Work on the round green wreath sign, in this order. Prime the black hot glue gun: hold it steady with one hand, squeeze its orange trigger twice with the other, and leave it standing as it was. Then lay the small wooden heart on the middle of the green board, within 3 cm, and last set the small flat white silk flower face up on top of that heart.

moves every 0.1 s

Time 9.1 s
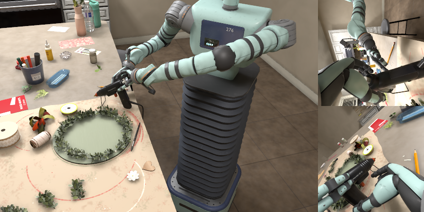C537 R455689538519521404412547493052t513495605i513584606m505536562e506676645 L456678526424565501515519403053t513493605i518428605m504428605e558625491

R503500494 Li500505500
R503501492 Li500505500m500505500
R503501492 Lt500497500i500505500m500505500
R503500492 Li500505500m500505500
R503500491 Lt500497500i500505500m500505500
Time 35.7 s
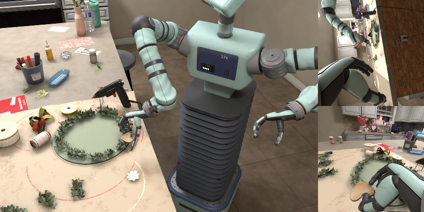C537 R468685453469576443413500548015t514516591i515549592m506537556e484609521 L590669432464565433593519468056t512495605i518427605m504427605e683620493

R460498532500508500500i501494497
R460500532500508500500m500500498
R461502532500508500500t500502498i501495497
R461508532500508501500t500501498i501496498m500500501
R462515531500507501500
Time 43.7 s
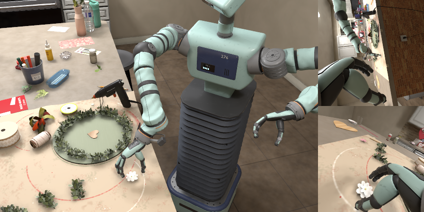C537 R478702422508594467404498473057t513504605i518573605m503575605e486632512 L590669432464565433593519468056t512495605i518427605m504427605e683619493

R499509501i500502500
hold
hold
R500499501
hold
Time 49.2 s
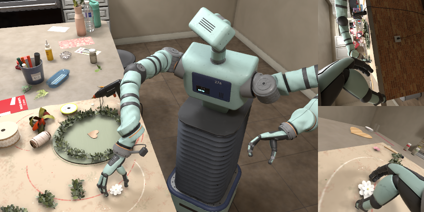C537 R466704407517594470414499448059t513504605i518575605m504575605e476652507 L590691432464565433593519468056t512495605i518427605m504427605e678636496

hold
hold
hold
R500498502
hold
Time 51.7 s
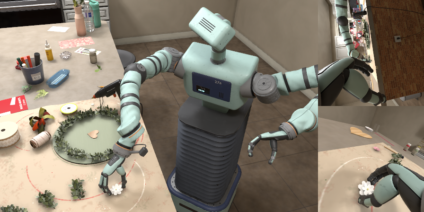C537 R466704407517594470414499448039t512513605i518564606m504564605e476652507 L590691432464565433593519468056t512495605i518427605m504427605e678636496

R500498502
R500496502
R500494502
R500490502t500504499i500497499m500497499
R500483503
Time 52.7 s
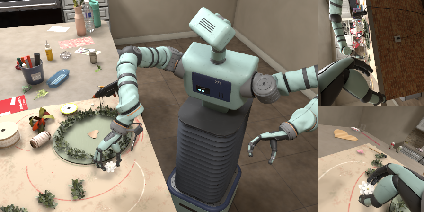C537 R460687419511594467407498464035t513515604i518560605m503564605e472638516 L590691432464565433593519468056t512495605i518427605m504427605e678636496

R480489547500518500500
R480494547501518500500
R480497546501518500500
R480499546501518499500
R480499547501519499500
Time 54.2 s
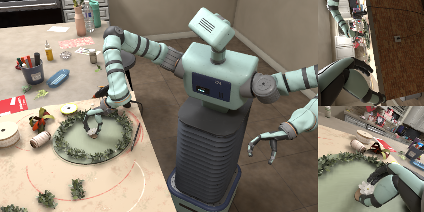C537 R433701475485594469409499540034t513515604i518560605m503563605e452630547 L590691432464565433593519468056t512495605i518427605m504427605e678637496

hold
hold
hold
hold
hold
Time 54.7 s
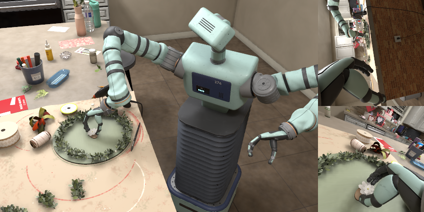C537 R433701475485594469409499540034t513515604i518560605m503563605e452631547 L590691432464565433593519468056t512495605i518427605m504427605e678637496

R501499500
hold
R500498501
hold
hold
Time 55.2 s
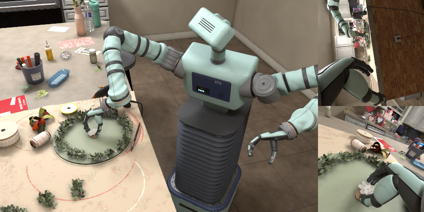C537 R433701475485594469408499540034t513515604i518560605m503563605e452631547 L590691432464565433593519468056t512495605i518427605m504427605e678637496

Rt499501500
Rm500499500
Rt500499500i500501500m500501500
Ri500502500m500502500
Rt501498500i500503500m500502500
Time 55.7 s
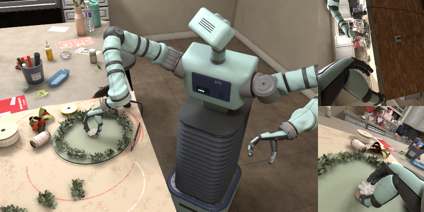C537 R433701475485594469408499540036t512514604i518561605m503565605e452631547 L590691432464565433593519468056t512495605i518427605m504427605e678637496

Rt500497500i500503500m500503500
Rt500494500i500507500m500505500
Rt500490500i500512500m500510500
hold
Ri500507500
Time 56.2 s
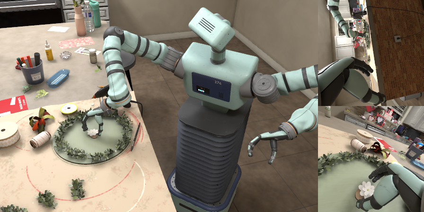C537 R433701475485594469408499540057t512505604i518574605m503574605e452631547 L590691432464565433593519468056t512495605i518427605m504427605e678637496

hold
hold
hold
hold
hold
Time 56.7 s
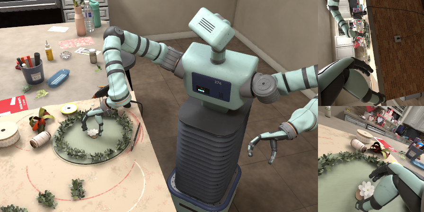C537 R433701475485594469408499540060t513504604i518575605m503575605e452631547 L590691432464565433593519468056t512495605i518427605m504427605e678637496

hold
hold
hold
R500497501
R501489501
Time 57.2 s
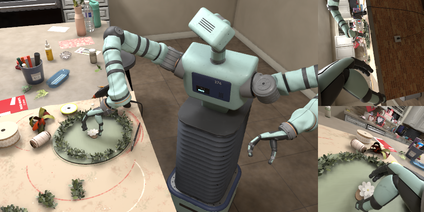C537 R433700475485594469408499540060t513504604i518575605m503575605e452631547 L590691432464565433593519468056t512495605i518427605m504427605e678637496

R503478502
R508468502497498501500
R515461501495496502500
R523460501492495502500
R530462500490494503500e502491516
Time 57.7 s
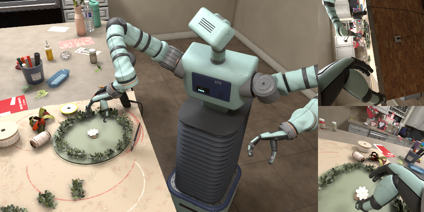C537 R442682475485590459406500534060t513504604i518575605m503575605e454624554 L590691432464565433593519468056t512495605i518427605m504427605e678637496

R532464500489493503500e500495514
R532466501489492503500
R530468501489493503500
R527472501491494503500
R521478500493495502500
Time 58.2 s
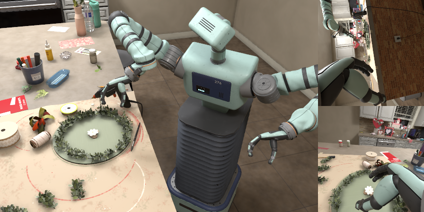C537 R458664474487579440402500522060t513504604i518575605m503575605e456619561 L590691432464565433593519468056t512495605i518427605m504427605e678637496

R516483500494496501500
R508490501
hold
hold
R500499501
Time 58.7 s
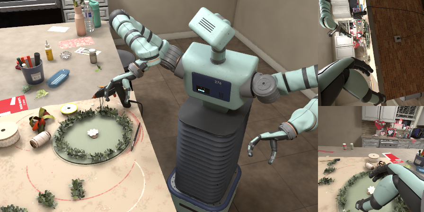C537 R461661474488577437402500519060t513504604i518575605m503575605e457618562 L590691432464565433593519468056t512495605i518427605m504427605e678637496

hold
hold
hold
hold
hold
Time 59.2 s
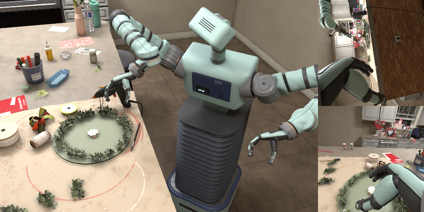C537 R461661474488577437402500519060t513504604i518575605m503575605e457618562 L590691432464565433593519468056t512495605i518427605m504427605e678637496

hold
hold
hold
hold
hold
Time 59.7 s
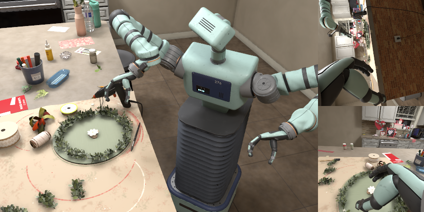C537 R461661474488577437402500519060t513504604i518575605m503575605e457618562 L590691432464565433593519468056t512495605i518427605m504427605e678637496

hold
hold
hold
hold
hold
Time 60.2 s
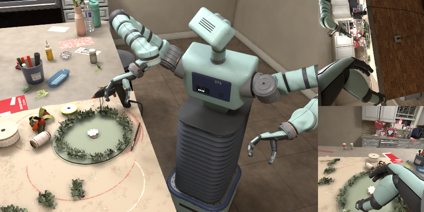C537 R461661474488577437402500519060t513504604i518575605m503575605e457618562 L590691432464565433593519468056t512495605i518427605m504427605e678637496

done
